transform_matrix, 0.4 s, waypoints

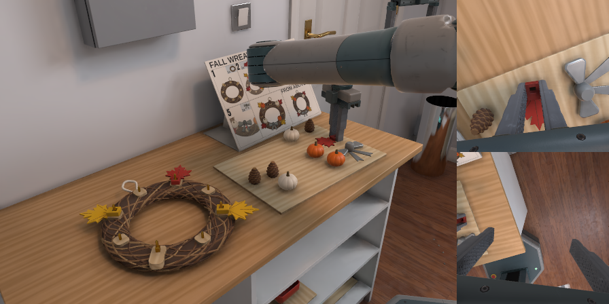R 512 -290 280, -1 0 -100, -34 -94 0, 128. L 543 -33 23, 0 0 -100, -98 19 0, 21. Base. Camera -156 850 576, 73 -48 -49, -57 -82 -5
right matrix: 0.940 -0.340 -0.006 0.512 -0.340 -0.940 -0.001 -0.290 -0.006 0.003 -1.000 0.280; gripper: 0.128
left matrix: -0.187 -0.982 0.000 0.543 -0.982 0.187 0.000 -0.033 0.000 0.000 -1.000 0.023; gripper: 0.021
base: 0.000 0.000 0.000

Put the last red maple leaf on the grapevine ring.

right matrix: 0.940 -0.340 -0.006 0.512 -0.340 -0.940 -0.001 -0.290 -0.005 0.003 -1.000 0.280
left matrix: -0.166 -0.986 -0.001 0.542 -0.986 0.166 0.001 -0.030 -0.001 0.001 -1.000 0.049; gripper: 0.000
